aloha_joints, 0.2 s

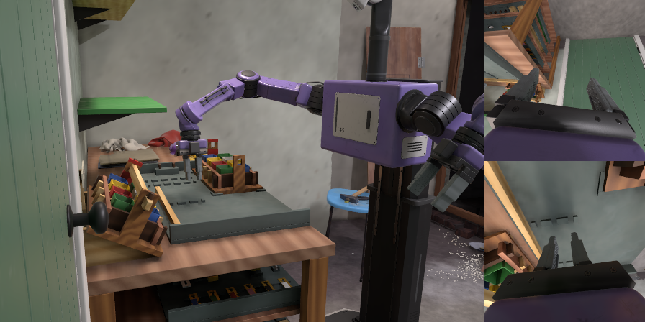R joints 110 49 56 84 -42 -77 -38, 572 -274 104, 3 22 -97, -99 10 -1, 28. L joints 145 138 67 134 -52 -120 20, 340 446 210, 52 -24 -82, 42 91 0, 94. Torso joints 730. Base. Camera 1070 982 470, -46 -86 -23, -88 48 1
[2.535, 2.406, 1.170, 2.345, -0.912, -2.090, 0.356, 1.00, 1.913, 0.861, 0.969, 1.471, -0.727, -1.345, -0.660, 0.29, 0.730, 0.000, 0.000, 0.000]

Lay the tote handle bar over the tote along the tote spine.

[2.535, 2.406, 1.170, 2.344, -0.911, -2.090, 0.355, 1.00, 1.766, 0.685, 1.028, 1.200, -0.641, -1.292, -0.764, 0.29, 0.730, 0.000, 0.000, 0.000]
